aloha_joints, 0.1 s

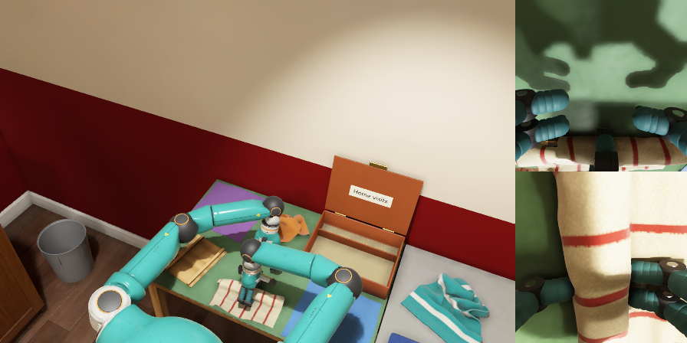R joints 126 47 -86 110 96 -79 -93, 449 -18 2, 0 1 -100, -100 -3 0, 37, tips 0 -28 130, 12 26 131, -12 26 131. L joints 123 28 -77 53 -72 101 -36, 555 -9 25, -34 -1 -94, 1 -100 1, 47, tips 0 32 129, 12 -32 131, -12 -32 131. Torso joints 298. Base. Camera -341 -406 1336, 68 32 -66, 43 -90 0
[2.145, 0.482, -1.352, 0.922, -1.253, 1.761, -0.636, 0.37, 0.000, 0.032, 0.129, 0.012, -0.032, 0.131, -0.012, -0.032, 0.131, 2.199, 0.826, -1.509, 1.913, 1.667, -1.383, -1.616, 0.30, 0.000, -0.028, 0.130, 0.012, 0.026, 0.131, -0.012, 0.026, 0.131, 0.298, 0.000, 0.000, 0.000]

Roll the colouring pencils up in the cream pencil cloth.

[2.145, 0.482, -1.352, 0.921, -1.253, 1.762, -0.636, 0.38, 0.000, 0.033, 0.129, 0.012, -0.032, 0.131, -0.012, -0.032, 0.131, 2.198, 0.825, -1.510, 1.913, 1.666, -1.382, -1.617, 0.19, 0.000, -0.028, 0.129, 0.012, 0.024, 0.131, -0.012, 0.025, 0.131, 0.298, 0.000, 0.000, 0.000]
